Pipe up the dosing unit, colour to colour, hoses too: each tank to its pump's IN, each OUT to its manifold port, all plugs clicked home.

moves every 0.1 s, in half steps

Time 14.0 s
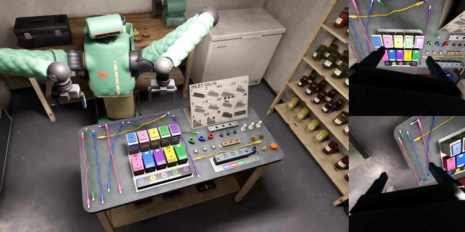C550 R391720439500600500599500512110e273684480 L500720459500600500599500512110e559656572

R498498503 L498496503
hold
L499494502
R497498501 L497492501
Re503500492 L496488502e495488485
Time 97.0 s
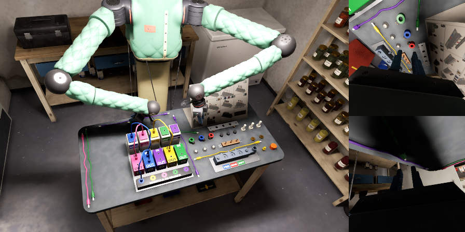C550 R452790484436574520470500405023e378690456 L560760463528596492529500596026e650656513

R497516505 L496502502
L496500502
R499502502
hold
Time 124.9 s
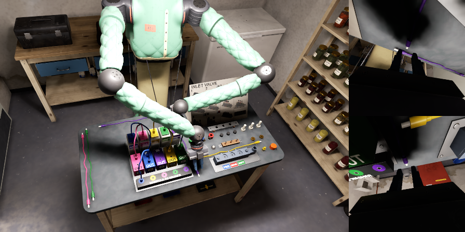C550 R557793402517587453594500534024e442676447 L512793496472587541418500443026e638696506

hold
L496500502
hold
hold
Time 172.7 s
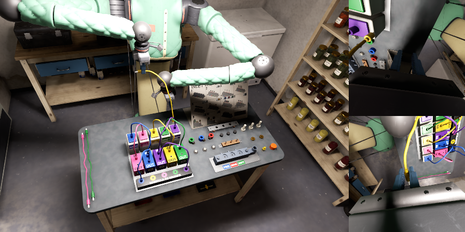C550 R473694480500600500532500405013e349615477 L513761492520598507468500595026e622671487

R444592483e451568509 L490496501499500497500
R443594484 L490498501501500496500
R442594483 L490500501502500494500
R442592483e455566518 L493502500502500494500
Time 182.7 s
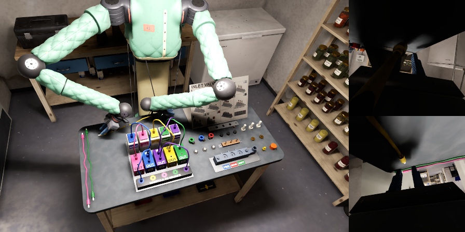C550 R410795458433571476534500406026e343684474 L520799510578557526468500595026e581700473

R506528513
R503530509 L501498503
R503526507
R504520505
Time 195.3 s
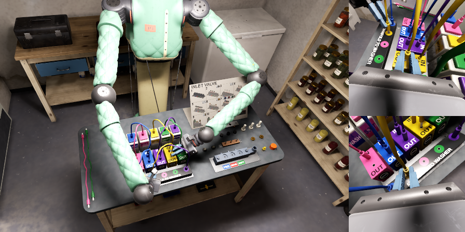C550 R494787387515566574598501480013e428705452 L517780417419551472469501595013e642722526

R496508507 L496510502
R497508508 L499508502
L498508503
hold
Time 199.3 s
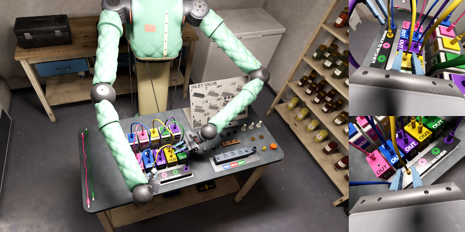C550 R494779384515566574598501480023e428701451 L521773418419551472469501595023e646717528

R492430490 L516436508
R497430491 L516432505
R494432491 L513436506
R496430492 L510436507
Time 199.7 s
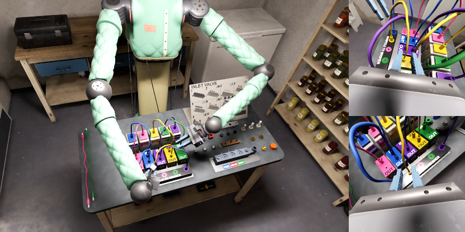C550 R493765381515566574598500480023e425694449 L524760419419551472468501595023e651711530

R493428496 L507434507e507474493
R493428496 L507432507e508470491
R494428498 L504430505e504478491
R497428501 L501432503e502480489
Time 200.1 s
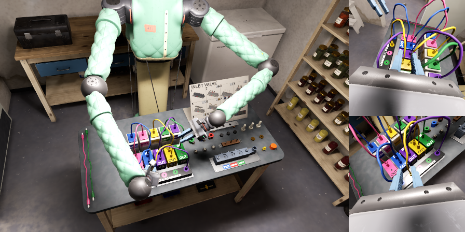C550 R493751379515566574598500480023e421687447 L526747420419551472468502595023e654703530

R497428501 L499434502
R498430503 L499434502
R498428503 L496432502
R498428506e530464494 L495430504
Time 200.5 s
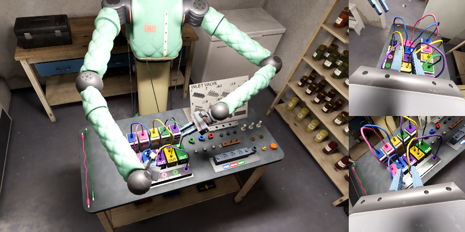C550 R493737379515566574598500480023e417680446 L527733420419551472468501595023e656697529

R497424505e530454494 L496428502
R497418505e532448492 L496424502
R497412505e532446495 L496418502
R498406506e534440496 L494410501
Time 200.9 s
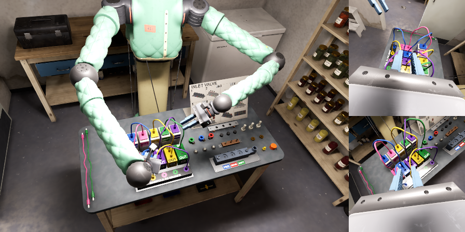C550 R493721379515566574598500480023e414668445 L526718420419551472468501595023e657691528

R500402512e528442497 L487410498e493488481
R502408523e520452499 L476414496e483474465
R503450535 L461454491e473482454
R505502544 L448502485
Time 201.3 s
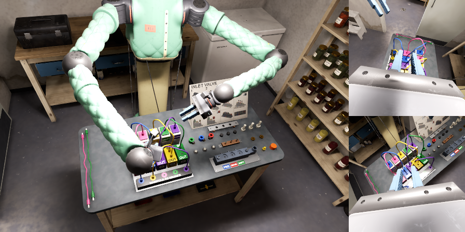C550 R494704383515566573598500480023e409655446 L523703418419551472468502595023e656684524

R501542534 L457542489
R499548516 L478548493
R499536504 L497536501
R501520506 L501518506
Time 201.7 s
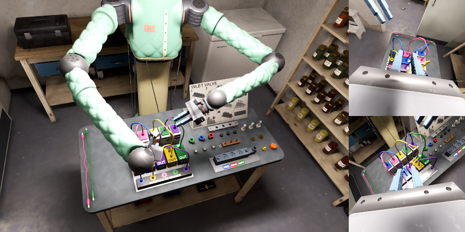C550 R494713387515566574598500480023e406659446 L517712416419551472469501595023e653688521

R498506506 L500508507
R496500507
R495498504
hold
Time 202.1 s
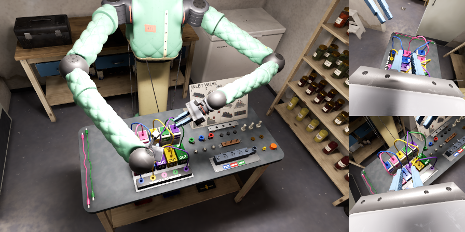C550 R494714387515566574598500480023e406660446 L518713417419551472469501595023e653688521

hold
hold
hold
hold
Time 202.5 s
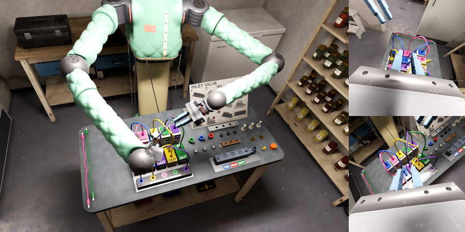C550 R495715387515566574598500480023e406660446 L518713417419551472469501595023e653689521

R495496504
R492496504
hold
hold
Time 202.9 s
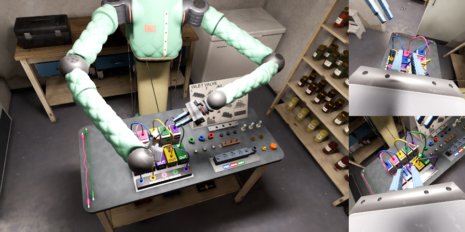C550 R494715387515566574598500480023e405660446 L518713417419551472469501595023e653688521

R498498503
L498496503
B500499498
B503490488
R495496504 B506476471
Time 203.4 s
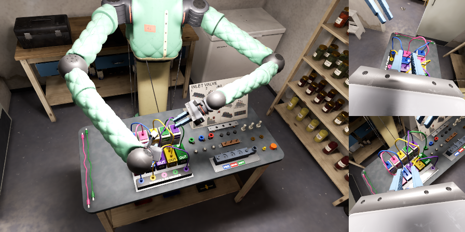C550 R491714387515566574598501479023e402660446 L515713416418551473470501595023e650688518

B509463456
B510458450
B510461455
B508472468
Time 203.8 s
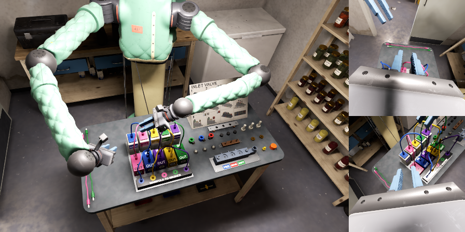C550 R444715381526565571594500466023e366660453 L472713407416552484482501598023e622688490

L522494510
hold
hold
hold
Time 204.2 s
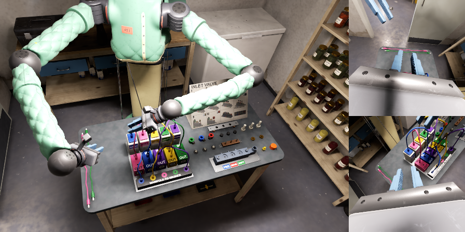C550 R439714382527566570593500464023e360658454 L467713407415551486485501599023e621688490

hold
hold
hold
hold
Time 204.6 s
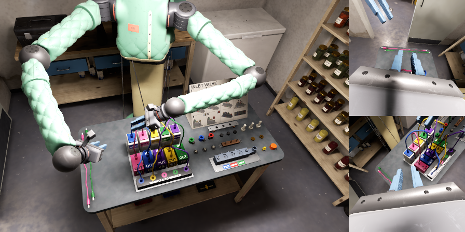C550 R438714382527566570593500464023e361661455 L467713408415551486485502599023e616689486

hold
hold
R499490516496508502500 L511492512499504497500 B500500500
R477494516493518503500 L502494511500510493500
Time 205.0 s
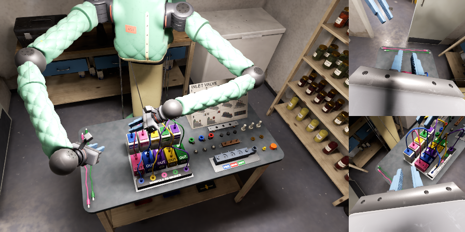C550 R438715381527566570593500464023e358660455 L466713407415551487485501599023e617688487

R453500512489528505500 L492498504500516488500
R443502513486532507500 L487500501501518484500
R440502515485536509500 L491500499502520479500
R446498520483534511500 L497498501500520478500
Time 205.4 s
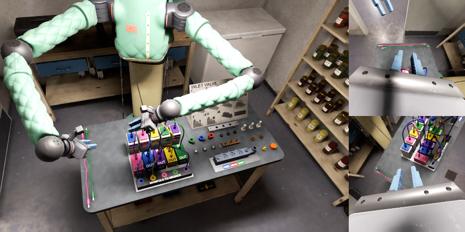C550 R429715384537573558584501446023e340657463 L465713407419559496496502600023e613686482

R451496523483534511500e430482540 L503496499499520480500
R456492526484534513500e439476539 L503496499499518480500
R454496530486536515500e439478541 L502496497497518479500
R454494530487534516500 L499498494497520479500
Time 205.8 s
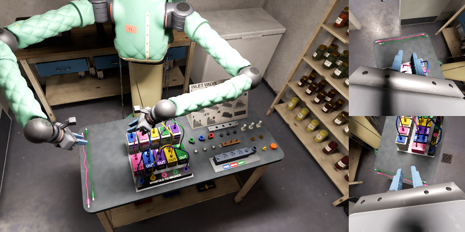C550 R418715389542583537566500425023e323651474 L465713406430571507512502599023e607681476

R450498532487534516500 L498498492497520479500
R451498530487534516500 L495498489497520479500
R452498533489534517500 L494498487494518480500
R455498535491534518500 L495498485494518480500
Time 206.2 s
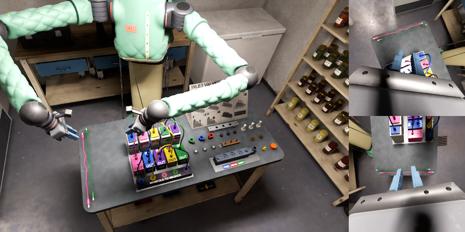C550 R408715395539590520546499411023e310645485 L464714404443581514526501597023e600677470

R459496537492534519500e471474533 L497496483493518478500
R462496540494534520500e480470527 L497496483492520480500
R463496542494534520500 L495496482492520480500
R464496543496532521500 L493498481492518480500
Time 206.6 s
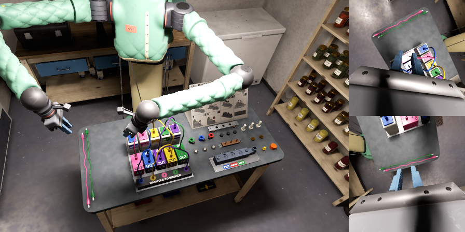C550 R400715403530595507523499403023e302638495 L463714400457589517539502592023e591671464

R466496545497532519500 L488498478490518479500
R467496543498534521500 L489498476490518482500
R468498546500534522500 L488496475489520481500
R471496548500534522500 L485498476489520481500
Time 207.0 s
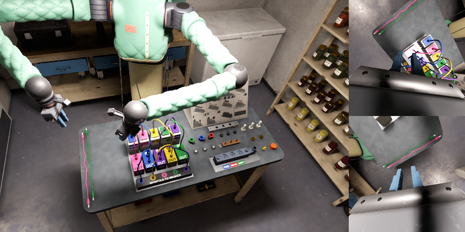C550 R392715412516599499499499400023e297633502 L460714395472595516552501586023e581666458

R475496548503532521500e505474503 L483496475488518482500
R477496550503532521500 L482496473487518484500e435476472
R479496551505534522500 L480498472485518483500
R479498551505534522500 L478498471485518483500
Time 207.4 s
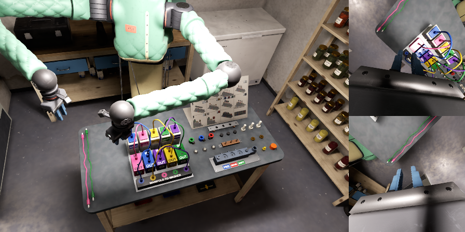C550 R386715421502600499476499403023e296627506 L456714389486598510562502578023e571660453

R480500552507534522500 L475500472485518483500
R485500552508534520500 L472500470485518483500
R488504552510532521500 L469504470484518485500
R489506553511532519500e513504480 L468506472482520483500
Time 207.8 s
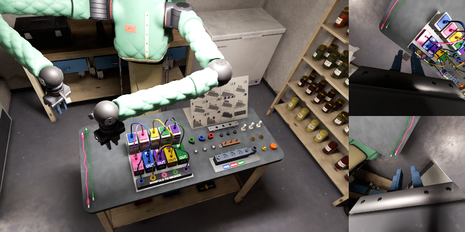C550 R382716431488599506454499411023e296624507 L450714382498600501572501569023e559656450

R492508552511532519500e510522478 L468508472481520485500
R494512553514534519500e512522474 L464510471481518485500
R498514551514532519500 L461516472483516486500
R500516548515532517500 L458516473480518487500
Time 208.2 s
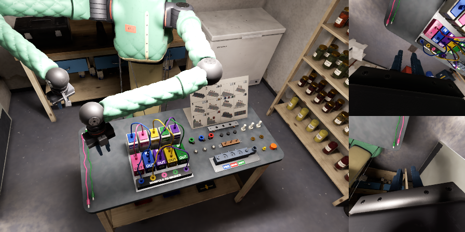C550 R380719441478596518435499424023e297626504 L442717376508599488581501559023e548653447

R503522550516532515500 L458522473480518487500
R503524550519532515500 L457524474479518488500
R506530549519532515500 L453532474479518488500
R508536546519532515500e524518463 L452536475476518489500
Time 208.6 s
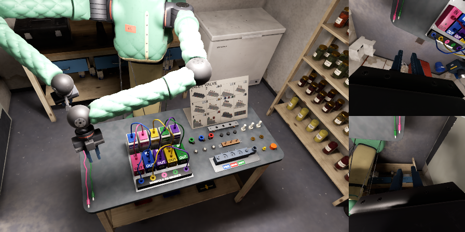C550 R381725451473590536419500441023e300628500 L433723369514595473588501548023e536653445

R510544543520532513500e526522460 L450544477476518489500
R511550541521530512500e527532458 L451552480476516489500
R512566539524528511500e528546454 L450568481477516492500
R514582538524526511500e530556450 L453584484475514491500
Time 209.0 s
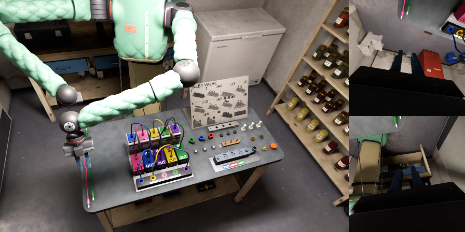C550 R382736459476580554409499460023e304633494 L422735365517588456593500537023e524657445

R511594524521520509500e535564447 L468594486477510492500
R509602515517512507500e538572446 L479604496482506495500
R504604508511504502500e536570452 L496606499488504497500
R504606505506500502500e532576459 L501610503492502497500
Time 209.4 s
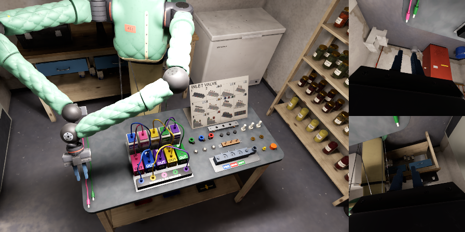C550 R384757462478571566405500469023e310645485 L417756362519581444595500532023e515667445

R501606503e515600477 L503606502
R501606503 L501606506
R499600504 L502602504
R502584501e513590492 L502584501
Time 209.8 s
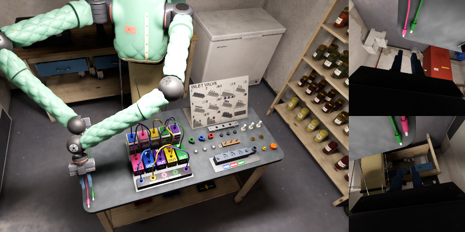C550 R383779462477570567405500469023e313662481 L417778362519580443595500532023e510681446

R503572502e509586497 L502572504
R501552503e514558493 L502552504
R502530501 L502534504
R502518501 L503518502
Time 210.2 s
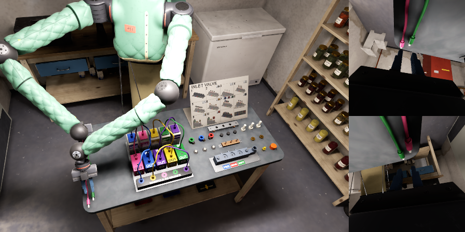C550 R383791462477571567405500469023e314673481 L417791362519580443595500532023e507689448

R503506502 L502504501
hold
R501498503 L501498503
L502498504
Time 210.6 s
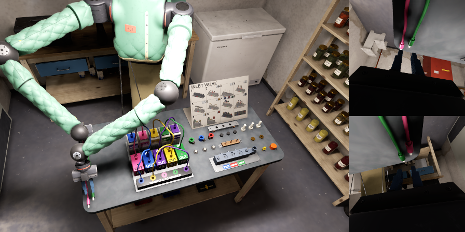C550 R383793462477571567405500469023e314673481 L417792362519580443595500532023e506690449

hold
hold
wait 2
R504496501 L503496502
R507498500 L506496502
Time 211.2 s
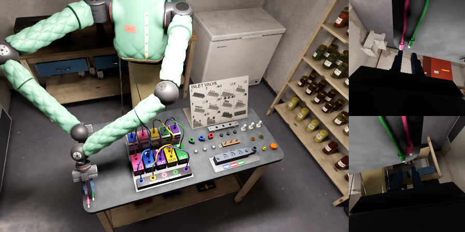C550 R384793462478571567405500469023e314674481 L417792362519580443595500532023e506690449

hold
hold
hold
R507512504 L511514502
R512530508 L517532504
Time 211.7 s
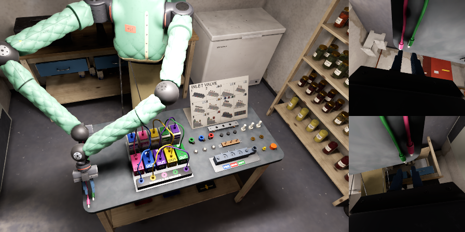C550 R384794462478571567405500469023e315674480 L418793362519580443595500532023e507690449

R512538508e515550495 L517540504
R508532503e507558504 L509532501
R502528504e507550504 L503526502
R502522504 L501520503
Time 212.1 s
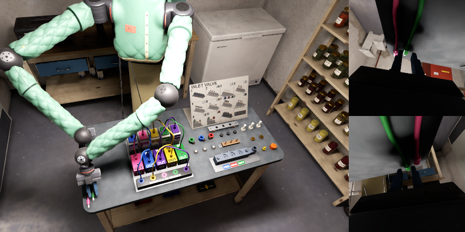C550 R386801463477571567405500469023e315683481 L420802362519580443595500532023e506695450

R503510502 L501510503
R503506502
hold
R502500501500500500477 L503500502500500500477
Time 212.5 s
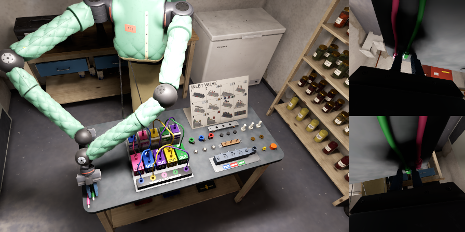C550 R386803463477571567405500469023e316684481 L420803362519580442595500532023e505696450

hold
hold
hold
hold
hold
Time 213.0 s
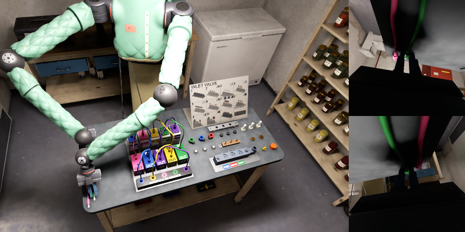C550 R386803463478570568405500469013e316684481 L420803362519580443595500532013e505697450

R500476500 L501474503
R500448500 L501446503
R502412497 L501410506
R506392499 L501390513
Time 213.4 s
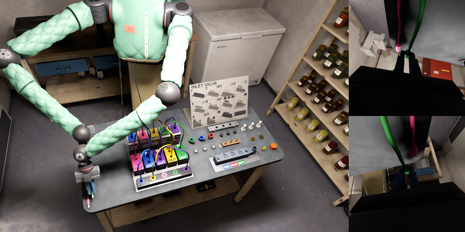C550 R386791462478571567405500468013e313679482 L419792362519579442595500532013e508690448

R507380497496500499500e479442510 L501378513503500502500
R506382499491500499500e476438515 L503382509508498503500
R504384498488498497500e471438522 L508384505514498504500
R502390497484496495500e472444525 L517390507519498508500
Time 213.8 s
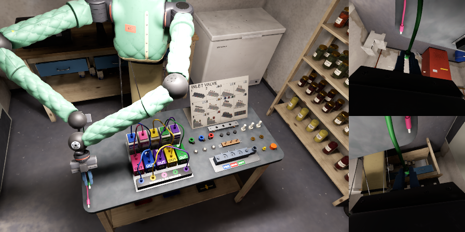C550 R386771461478575562405499468013e306666487 L420771364518583446595500532013e516675445

R503398492481492492500 L537398510523494508500
R506406487477486492500 L558406514525492509500
R510412478475480491500 L577412522525488509500
R513424473476478489500 L584426529527486510500
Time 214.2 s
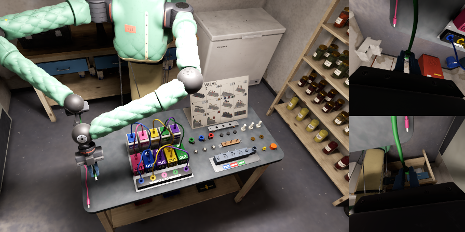C550 R387750458478586545409499458013e300655494 L432750367514592464592501539013e531665445

R516434465477476487500e495468508 L590434535527484510500
R519440460476474486500e501470503 L593440540526484512500
R524446453476472486500 L593448544526484512500
R527450451477472485500 L591452548526482515500
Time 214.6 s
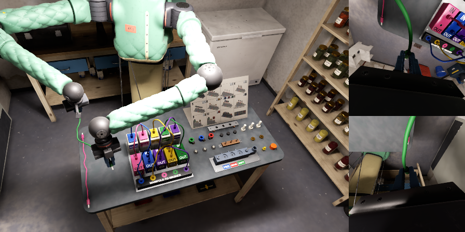C550 R391738449480594526419499442013e299648496 L450738375509598482587501549013e551661448

R533456450478472483500 L590456549526480515500
R536460449480472482500 L586460552524482514500
R542464446480470482500 L585464553522482514500
R545466446482470481500 L582468554522482514500
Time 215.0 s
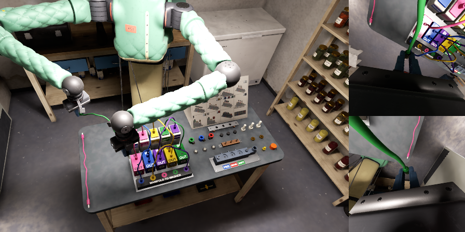C550 R399731437489599509433500426013e299646496 L467730385500600498580501560013e572660454

R551468448483470479500e519502479 L579474554521480516500
R555472445483470479500e525502473 L575474554522480517500
R561474444485470478500e528508468 L572476554520480518500
R564478446487470480500e529512467 L567480554520482518500
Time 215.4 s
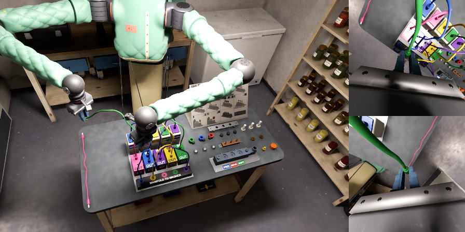C550 R410725426503600498450500413013e302646493 L482726396487599511571501570013e590662463

R568480447488468478500 L562482551520482518500
R573482447488468478500 L560482551518480519500
R576484450491470477500 L556486549517480518500
R581486453492468476500 L555488548514480519500
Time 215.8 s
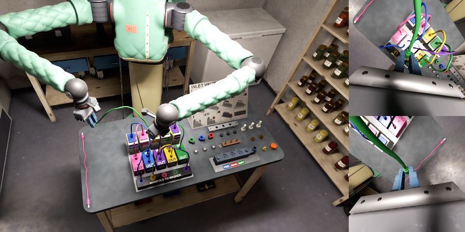C550 R425722415519598494470500404013e308649487 L494723406472594520561501579013e606666474

R584490457494468477500e549534451 L547490545514480519500e552516544
R586492456494468477500e556536448 L545490544514480519500
R590494458497468476500e557538449 L542494542513480520500
R592498462497468476500e563546448 L540498538511480519500
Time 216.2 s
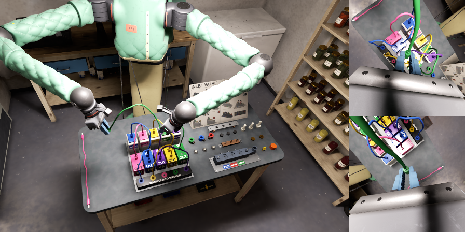C550 R443721406536593498493500400013e317654478 L503722414456587523549501587013e619668486

R595500464498468477500e572552445 L537502534511480519500
R597504468501468477500e581556443 L535500530510480521500
R598506471503468478500 L533504529508480520500
R600510475503466478500 L533506526508480520500
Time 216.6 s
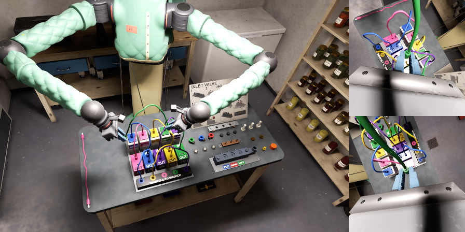C550 R464723399549587509517501401013e330663468 L511723420442578521535501594013e630673498

R604510480504466479500 L532506521507478519500
R605514483504466479500 L531512518507478519500
R604516487505466482500 L530516513505478518500
R598518490505468484500e619556461 L528516509503480517500
